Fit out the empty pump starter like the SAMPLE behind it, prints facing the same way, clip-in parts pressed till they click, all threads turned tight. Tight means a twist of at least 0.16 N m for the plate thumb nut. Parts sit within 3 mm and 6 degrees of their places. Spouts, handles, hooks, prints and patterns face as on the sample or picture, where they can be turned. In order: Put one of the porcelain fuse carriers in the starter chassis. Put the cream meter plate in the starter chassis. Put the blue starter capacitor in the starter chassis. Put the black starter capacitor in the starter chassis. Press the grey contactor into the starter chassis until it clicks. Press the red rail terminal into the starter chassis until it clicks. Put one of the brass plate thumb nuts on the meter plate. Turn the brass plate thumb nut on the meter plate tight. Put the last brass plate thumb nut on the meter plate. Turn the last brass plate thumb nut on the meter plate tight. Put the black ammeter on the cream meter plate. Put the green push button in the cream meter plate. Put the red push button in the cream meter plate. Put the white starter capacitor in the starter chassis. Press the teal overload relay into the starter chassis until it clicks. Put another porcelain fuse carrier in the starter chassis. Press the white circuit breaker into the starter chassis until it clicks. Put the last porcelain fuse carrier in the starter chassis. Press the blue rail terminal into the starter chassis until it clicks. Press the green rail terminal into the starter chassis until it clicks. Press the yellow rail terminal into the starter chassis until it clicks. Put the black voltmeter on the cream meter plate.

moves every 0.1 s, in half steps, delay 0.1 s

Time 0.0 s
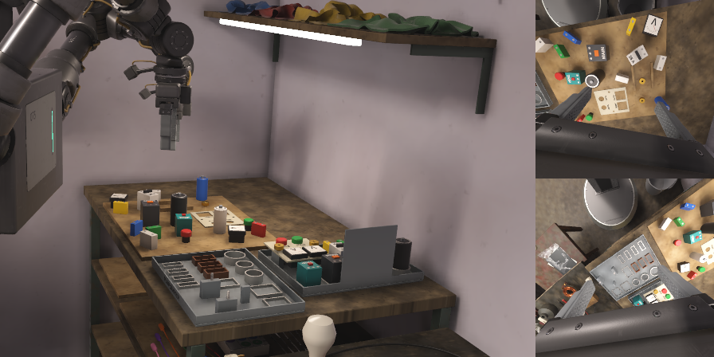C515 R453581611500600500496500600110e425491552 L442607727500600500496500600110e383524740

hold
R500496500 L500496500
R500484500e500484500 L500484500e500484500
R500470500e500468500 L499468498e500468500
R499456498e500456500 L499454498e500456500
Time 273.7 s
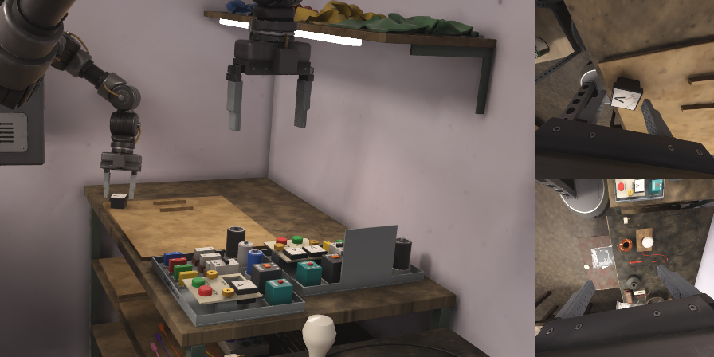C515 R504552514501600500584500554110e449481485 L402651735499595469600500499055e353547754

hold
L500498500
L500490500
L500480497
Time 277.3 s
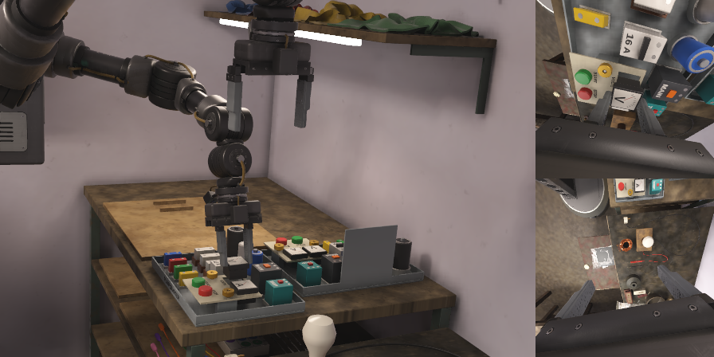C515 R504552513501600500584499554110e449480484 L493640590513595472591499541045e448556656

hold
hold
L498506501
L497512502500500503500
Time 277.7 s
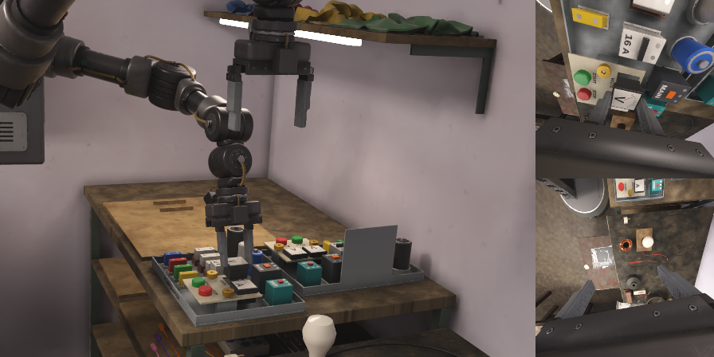C515 R504552513501600500584499554110e449480484 L494640591513595472591499540045e448556656

L497512502
L500508500
L500508500
L500510500
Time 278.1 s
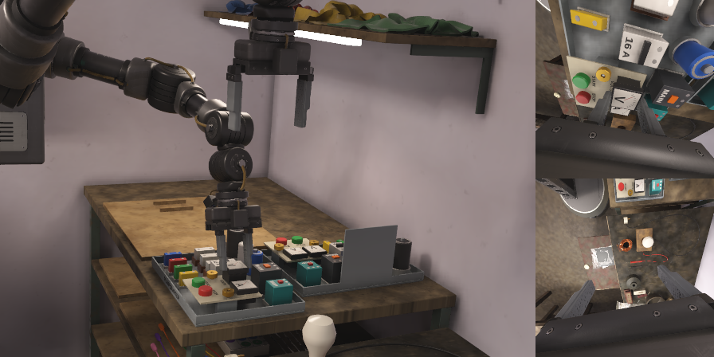C515 R504552514501600500584500554110e449480484 L493642591512595472591501541045e448557656

L500514500
L500520500
L498526501
L498528501
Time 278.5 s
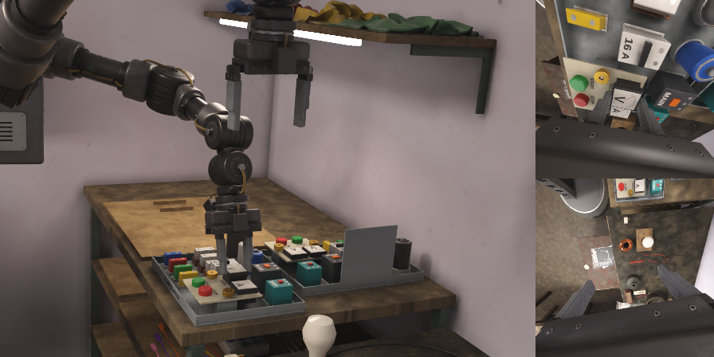C515 R504551514501600500584499554110e449480484 L493645591512595472591500540045e448559655

L498526501
L500524500
L500520500
L500520500
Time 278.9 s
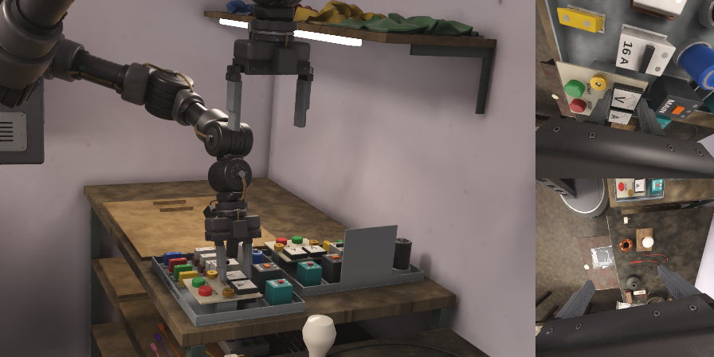C515 R504551514501600500584499554110e449480484 L493648591512595472591500540045e447561654

L500522500
hold
hold
hold
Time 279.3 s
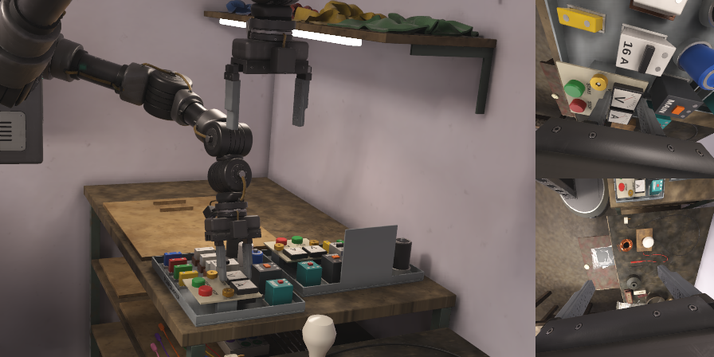C515 R503551514501600500584499554110e449480484 L493648591512595471591500540045e447561654

L500512500
L500504500503500500510
L500502500501500502508
L500500500
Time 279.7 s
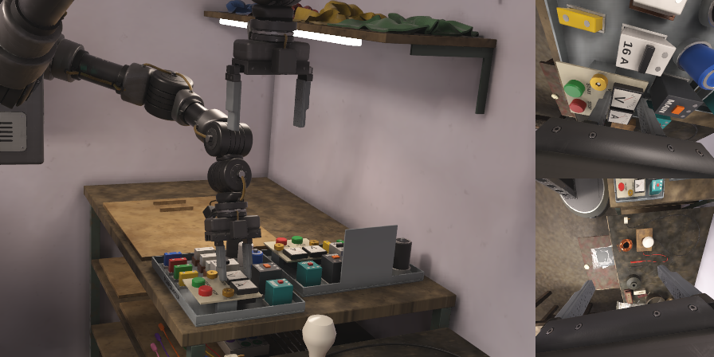C515 R504552514501600500584499554110e449481484 L493648591512595472591500540045e447562654

hold
hold
hold
hold
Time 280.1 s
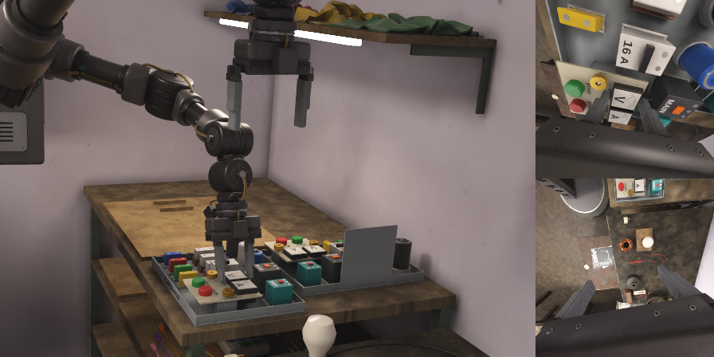C515 R504551513501600500584499554110e449480485 L493648591512595472591501540053e447561654

L500498500
L500496500
L500490500
L498482501
L498458501
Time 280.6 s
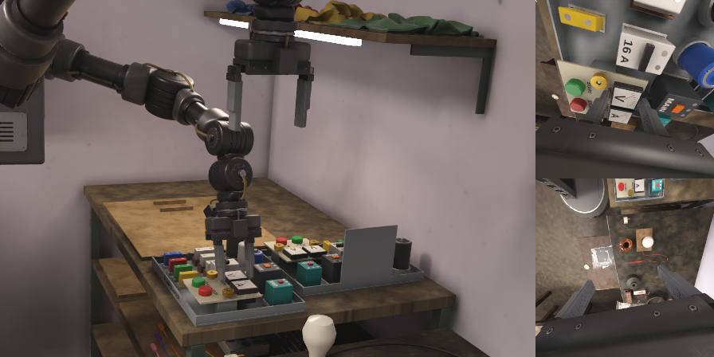C515 R504552514501600500584499554110e449480484 L493647591512595472591501540053e447561654

L497434502
L489414508503500500500e511440527
L472404519506500501500
L447404535511500504500
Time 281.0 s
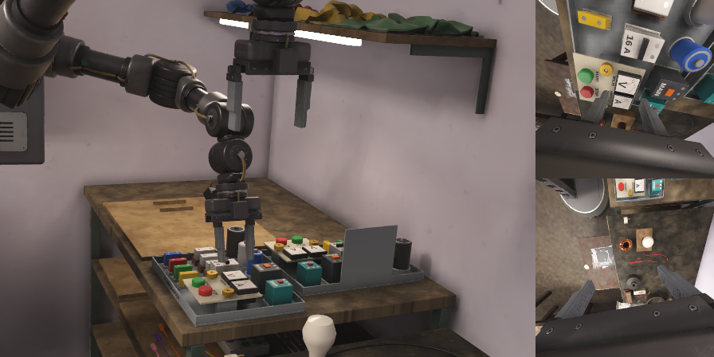C515 R504552514501600500584500554110e449480484 L493635591512595472591500541053e449553658

L425410549515500506527e505424549
Re499500498 L406432561519500508500e499406548
L393456571521500512500e494400542
L390482573521500512500e490414530
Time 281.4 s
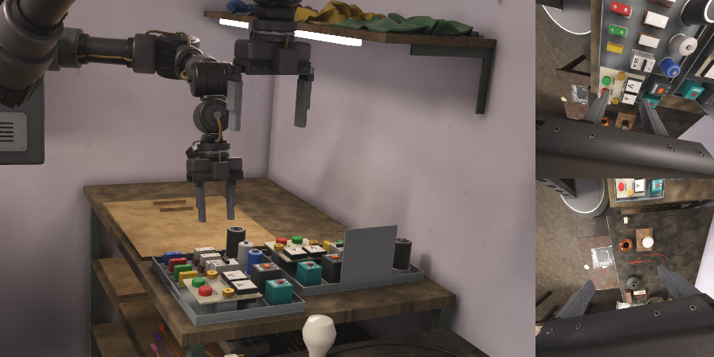C515 R504552514501600500584500554110e449480484 L479617600509598481591499541054e450537668

L391494572521500512500e490432523
L407502563518500511500e491448514
L425502549514500509500e493464508
L451502532510500507500e497484502
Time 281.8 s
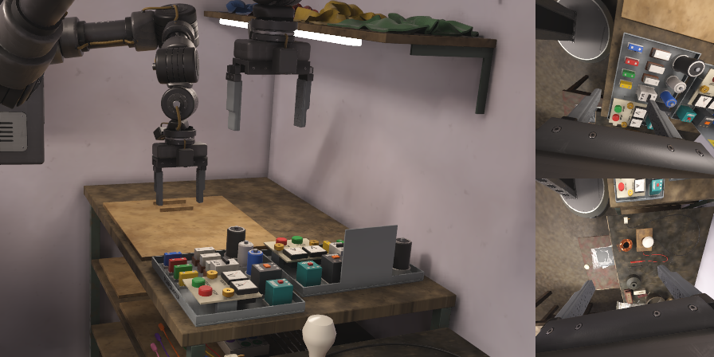C515 R504551514501600500584499554110e449480485 L458615614503600495591499541080e448523673

L475500516
hold
L497502502
hold
